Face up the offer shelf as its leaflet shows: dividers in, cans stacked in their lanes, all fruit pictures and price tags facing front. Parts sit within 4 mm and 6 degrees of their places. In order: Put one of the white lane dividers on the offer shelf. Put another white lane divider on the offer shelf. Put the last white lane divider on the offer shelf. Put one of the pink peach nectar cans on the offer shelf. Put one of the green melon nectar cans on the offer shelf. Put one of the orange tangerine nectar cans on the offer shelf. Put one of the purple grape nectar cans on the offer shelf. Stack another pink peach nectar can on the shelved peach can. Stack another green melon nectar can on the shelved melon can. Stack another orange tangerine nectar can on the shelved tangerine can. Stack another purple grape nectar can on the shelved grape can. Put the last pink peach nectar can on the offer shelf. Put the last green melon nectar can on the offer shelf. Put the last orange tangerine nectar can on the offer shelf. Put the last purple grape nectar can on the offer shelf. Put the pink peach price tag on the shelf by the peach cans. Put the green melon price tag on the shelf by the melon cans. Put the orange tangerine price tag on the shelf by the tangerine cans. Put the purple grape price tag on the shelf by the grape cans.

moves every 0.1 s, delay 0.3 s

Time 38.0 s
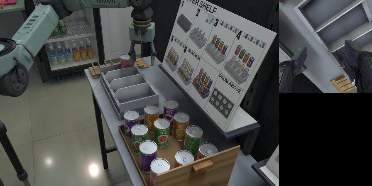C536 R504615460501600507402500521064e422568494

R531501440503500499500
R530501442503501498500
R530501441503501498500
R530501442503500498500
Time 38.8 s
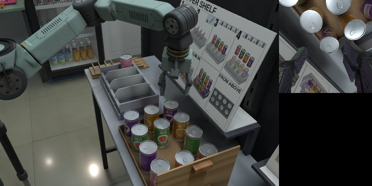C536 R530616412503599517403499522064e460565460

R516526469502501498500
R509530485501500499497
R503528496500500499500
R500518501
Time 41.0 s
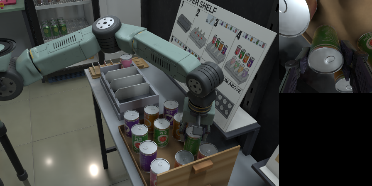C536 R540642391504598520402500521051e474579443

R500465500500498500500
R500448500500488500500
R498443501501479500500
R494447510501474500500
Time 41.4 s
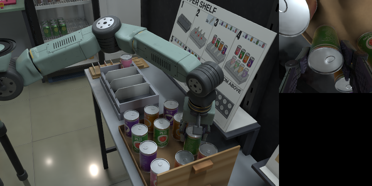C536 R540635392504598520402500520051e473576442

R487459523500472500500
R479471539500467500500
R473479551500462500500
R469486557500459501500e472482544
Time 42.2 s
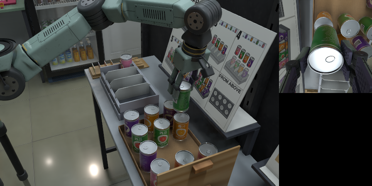C536 R525607418487598515425500433051e458559457

R469489558500453501500e462502541
R468489558500452501500e458501538
R468489559500452501500e454498534
R469489559500454501500e455502531
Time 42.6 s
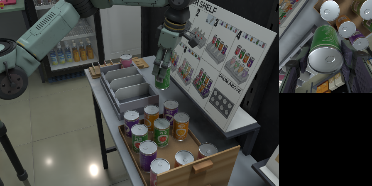C536 R514603439481598505474500403051e443558475

R469490558500455501500e453503527
R469496558500457501500
R471505553500460501500e456506520
R478526542500463501500e463518522
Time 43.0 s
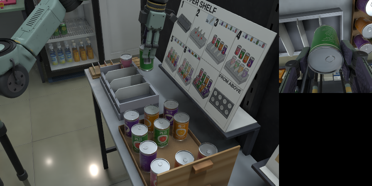C536 R499598466482598490548500412051e423558488

R486545528500466500500e469523520
R494557513501471501500
R497559504501475500500
R500549500500485500500
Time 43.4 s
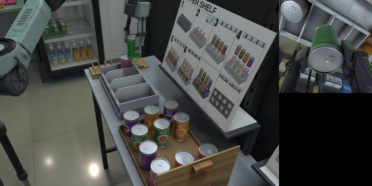C536 R490605482489598482584500445051e407564497

R500534500
R500516500500499500500
hold
hold
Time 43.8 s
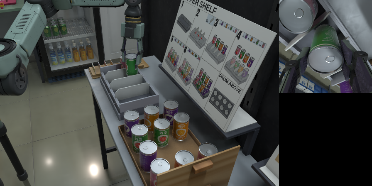C536 R489628485494598480596500472051e402571500

R500499500
R500500500
R500504499500498500500
R499507498500497500500
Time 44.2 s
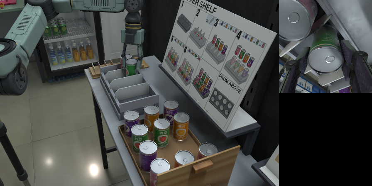C536 R489630485494598480596500472051e402572501

R499507498500497500500
R500505500
R500503500
R500502500500500500515
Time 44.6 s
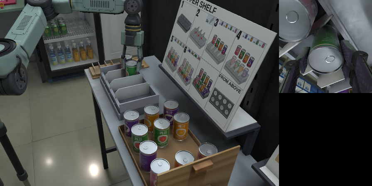C536 R489632484494598480597500475051e402572501

R500502500500500500511
hold
R500501500
hold
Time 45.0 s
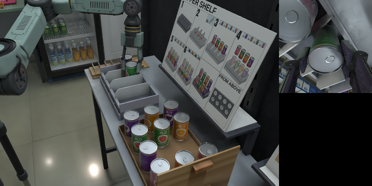C536 R489633484495598480597500476055e402572501

hold
hold
R500482500
R501465497500502500500
R504458487501505500500e509493496
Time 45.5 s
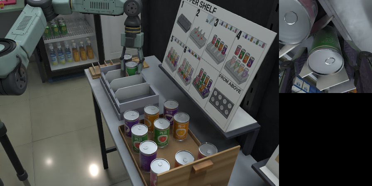C536 R489633484495598480597500476062e402573501

R509462472501509499500e518498496
R515477456502513499500e527496493
R520491442503516499504
R521502436503518499500
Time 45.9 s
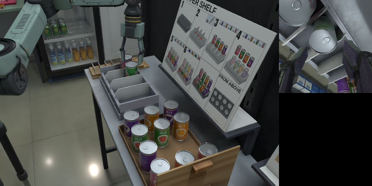C536 R490618479494598481595500469062e405569499

R522506434502519499500
R521507436502519498500
R521507436502520498500
R521507435503520497500
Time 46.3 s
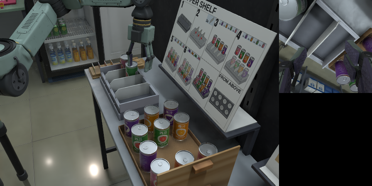C536 R499617454491599487585500447066e421567494

R522507436502520497500
R521507436502521497500
R521507436501521497504
R522507435501520496500
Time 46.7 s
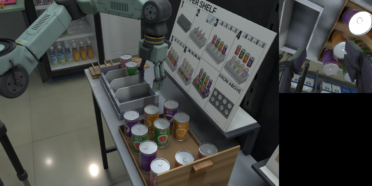C536 R508620427492599494566501425066e440566483

R522507437501519496500
R521506436501519496500
R521507437501518496500
R522508436500516496500
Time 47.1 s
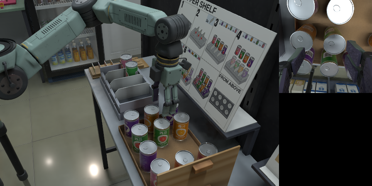C536 R518623400494600498541501409070e458568466

R520510441500514497500
R515512456500510497500
R510513471499507498500
R506509488499503498500
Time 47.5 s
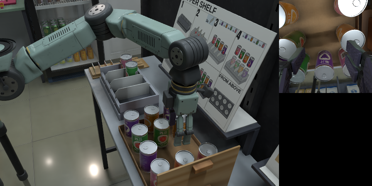C536 R526626374498600500518501402070e471571444

hold
R501500501
R500499501500500500500
hold
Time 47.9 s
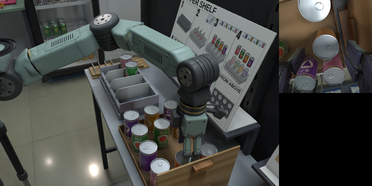C536 R529630366500600500512500401070e474574437

R500500500
R500502500
R500512500
R500524500
R500527499
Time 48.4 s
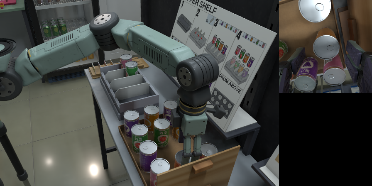C536 R529630366500600500512500401070e474574437

R500523499
R500514499
R500507500499500500474
R499503500500499500500
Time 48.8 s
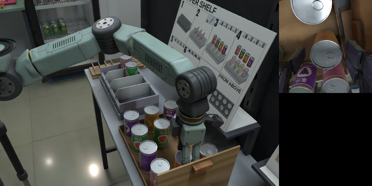C536 R529640366500600500512500401070e475578438

R500501500500498500500
hold
R500500500
hold
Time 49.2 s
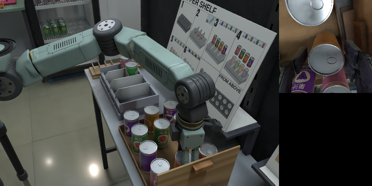C536 R529642366500600500513500401055e475579438

hold
R500483500
R499464502500498500490
R496449511500492500500
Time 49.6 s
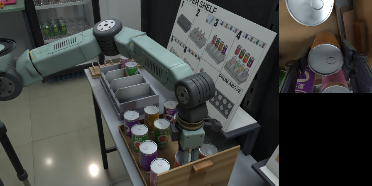C536 R529642366500600500514500401051e475579438

R493447523500485500500
R488455540500480500500e481478532
R484469553500477500500e480492545
R481479561500475501500e476497551
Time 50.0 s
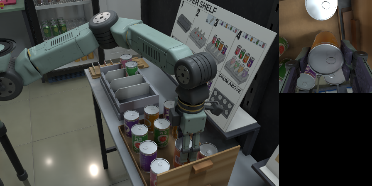C536 R527621372500600500528499404051e471570441

R480482564500473501500e470493550
R480484562501472501500
R480484563501471501500e465495543
R479484565500470501500e465502542
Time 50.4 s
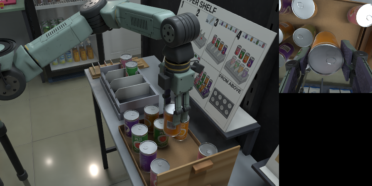C536 R520613394501600499557499418051e460566461

R480484566500469501500e461500539
R480484565500469501500
R480483564501469501500
R479483564501470501500
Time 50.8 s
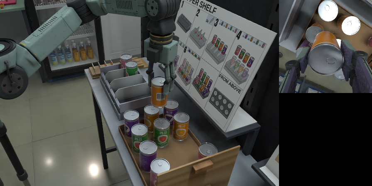C536 R511607420500600499586499448051e444565479

R479485565500470501500
R480491562500473500500
R482499560501474500500e463501516
R485520547501476500500
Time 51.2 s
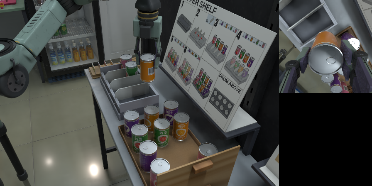C536 R502600446500600500599500489051e425561489

R491541531500478501500
R495557516500481501500
R498560506500484500500
R499550500500490500500
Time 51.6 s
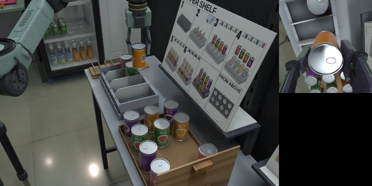C536 R496607466500600500597500524051e412563495

R500534499
R500517499
hold
hold
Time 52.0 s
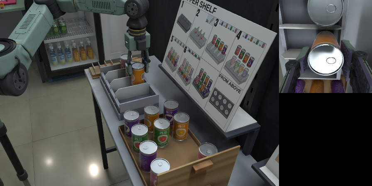C536 R495629468499600500592501539051e411570499

hold
hold
R500502500500499500500
R500506500500498500500
R500507500500498500500
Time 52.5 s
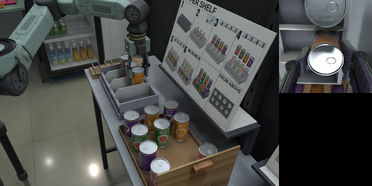C536 R495630468499600500592501539051e411571499

R500505500
hold
R500502500500500500514
R500501500500500500512
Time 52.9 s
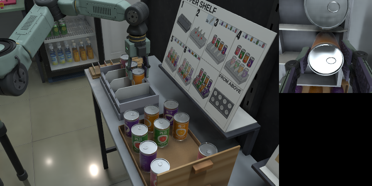C536 R496632468499600500591501541051e411572499

hold
hold
hold
hold
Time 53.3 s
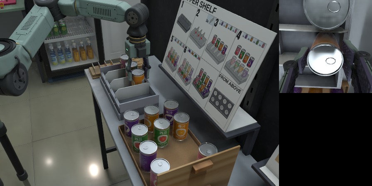C536 R495633468499600500591501541063e411572499

R500484500
R500468497e500489496
R501461486500502500500
R502467471500505500500e512488491
R504480454500507500500e525501492
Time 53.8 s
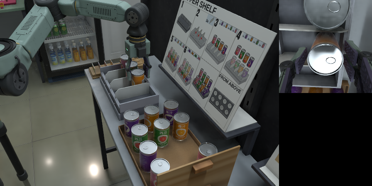C536 R495626467500600500591500541063e411570498

R505494442500508500505e533506491
R506504437500509500500e536502487
R505507434500510500500e537497482
R505508434500511500500e539497478
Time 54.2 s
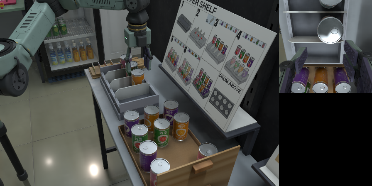C536 R497617454500600500594500534063e419568495

R505508434500511500500e540498475
R505508435499511500500
R505508436499510500500
R506508436499510500500
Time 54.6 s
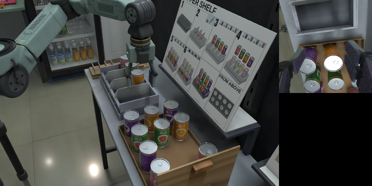C536 R499620426500600501598500520068e436567486

R506508436500510500504
R505509437499509499500e537504459
R505511442499507499500e533507461
R503514457499505500500
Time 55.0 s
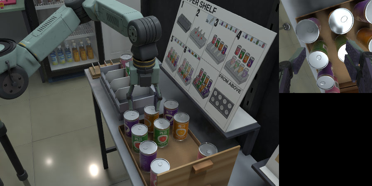C536 R502623400499600500600501505068e453566471

R502514472499504500500
R502509487
R501503496
R500500500500500499503
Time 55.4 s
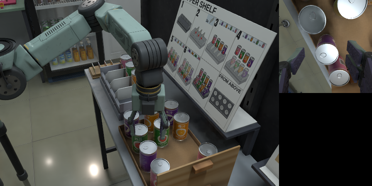C536 R504629377499600500600501495072e463569458

R500500501500500499503
R500500500500500500496
hold
R500500500
